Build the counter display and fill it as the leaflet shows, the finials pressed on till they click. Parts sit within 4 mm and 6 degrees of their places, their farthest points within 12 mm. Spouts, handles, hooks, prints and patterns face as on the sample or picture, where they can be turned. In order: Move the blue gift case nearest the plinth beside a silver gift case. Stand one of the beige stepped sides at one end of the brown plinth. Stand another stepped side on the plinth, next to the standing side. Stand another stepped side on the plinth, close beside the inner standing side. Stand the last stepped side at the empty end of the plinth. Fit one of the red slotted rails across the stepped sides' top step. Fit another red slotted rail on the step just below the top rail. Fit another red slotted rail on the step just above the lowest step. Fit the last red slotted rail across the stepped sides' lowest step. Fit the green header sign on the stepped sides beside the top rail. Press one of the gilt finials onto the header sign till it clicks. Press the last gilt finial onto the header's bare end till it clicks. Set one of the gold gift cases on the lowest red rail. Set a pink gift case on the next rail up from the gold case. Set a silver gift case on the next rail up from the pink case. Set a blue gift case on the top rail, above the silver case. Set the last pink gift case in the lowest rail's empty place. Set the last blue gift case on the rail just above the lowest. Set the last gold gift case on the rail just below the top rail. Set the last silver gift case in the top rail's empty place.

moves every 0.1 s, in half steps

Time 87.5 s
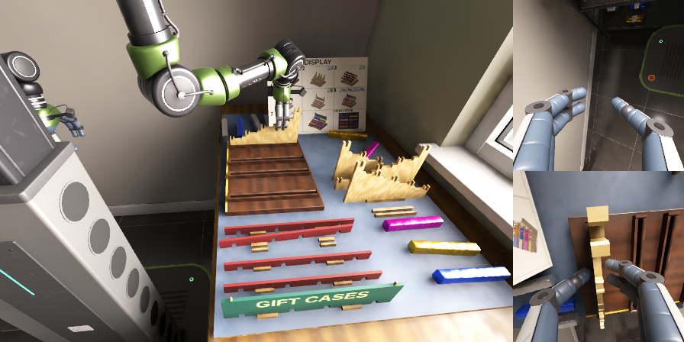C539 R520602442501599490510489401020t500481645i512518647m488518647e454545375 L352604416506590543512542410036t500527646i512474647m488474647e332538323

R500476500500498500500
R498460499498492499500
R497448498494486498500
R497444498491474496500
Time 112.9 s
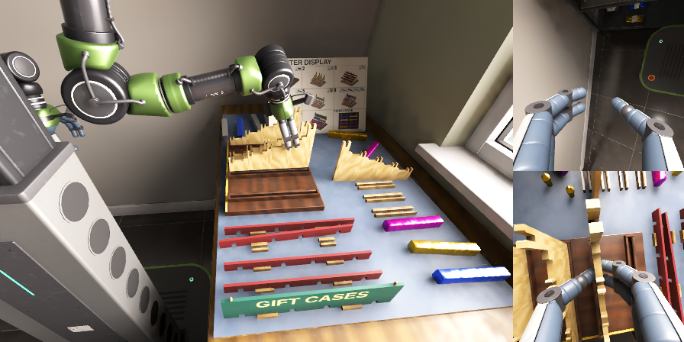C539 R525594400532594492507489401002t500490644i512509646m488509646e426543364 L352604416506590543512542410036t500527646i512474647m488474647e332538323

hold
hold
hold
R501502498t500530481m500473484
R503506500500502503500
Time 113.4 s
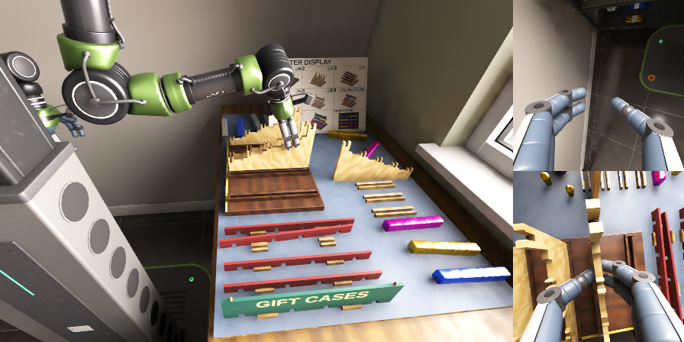C539 R525594400531595491507488401002t500490644i512509646m488509646e426543364 L352604416506590543512542410036t500527646i512474647m488474647e332538323

R504510498502504504500
R506512499502504504500
R504512498502504504500
R503514500
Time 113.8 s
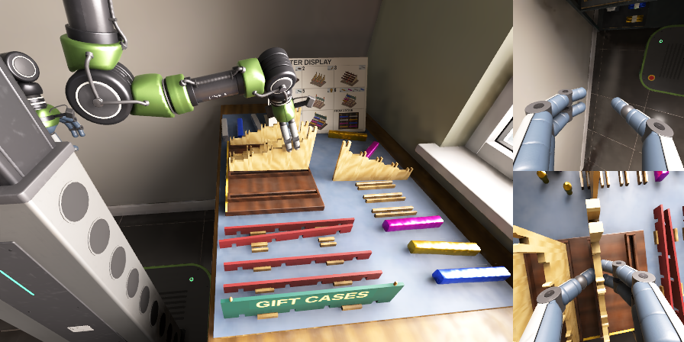C539 R526596400529595491505489401002t500490644i512509646m488509646e427543364 L352604416506590543512542410036t500527646i512474647m488474647e332538323

R501514498
R503514500
R503512500
R503514500
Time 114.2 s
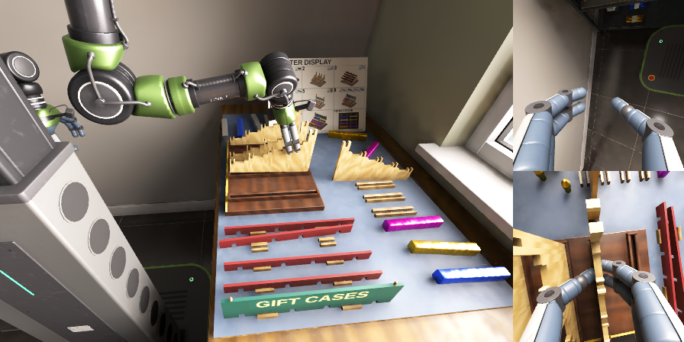C539 R526598400529595491504490401002t500490644i512509646m488509646e428543364 L352604416506590543512542410036t500527646i512474647m488474647e332538323

R503516500
R503518500
R500520500
R498522499
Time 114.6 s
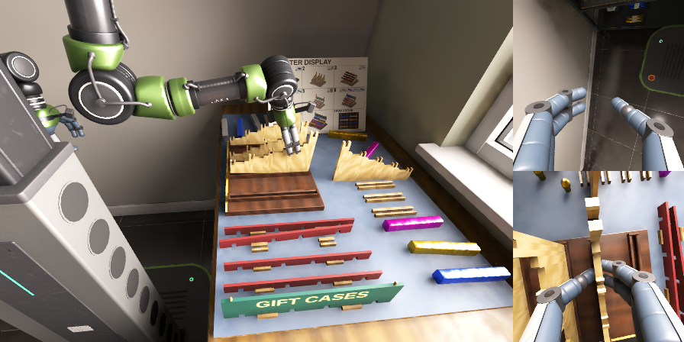C539 R527600400529595491504490401002t500490644i512509646m488509646e429543365 L351604416507590543512542410036t500527646i512474647m488474647e332538323

R494522498500500500500
R492522497
R490522497500500497500
R487522498499500494500
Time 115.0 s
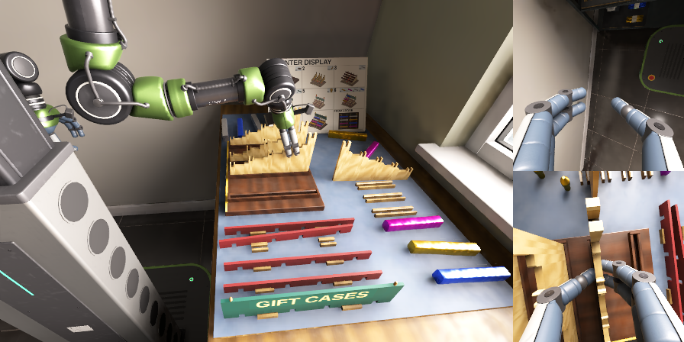C539 R526601400530595492504490401002t500490643i512509646m488510646e427543364 L351604415507590543512542410036t500527646i512474647m488474647e332538323

R487522498499500494500
R485522497501500496500t500530480m500474485
hold
R487520498500500500500
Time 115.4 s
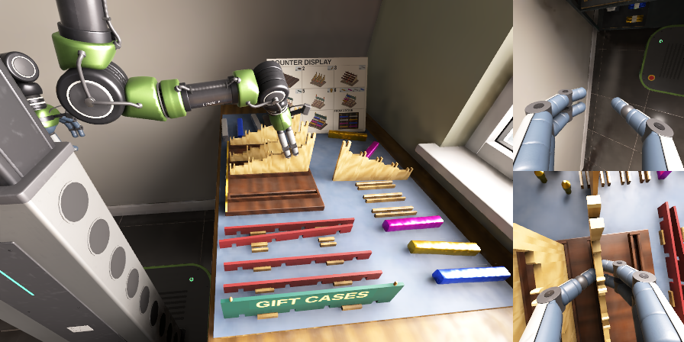C539 R526601400535593492504490401002t500491643i512510646m488510646e424542363 L352604416507590543512542410036t500527646i512474647m488474647e332538323

hold
hold
hold
R494506498499500502500
R498498499500500500500t500523487i500479490m500479490
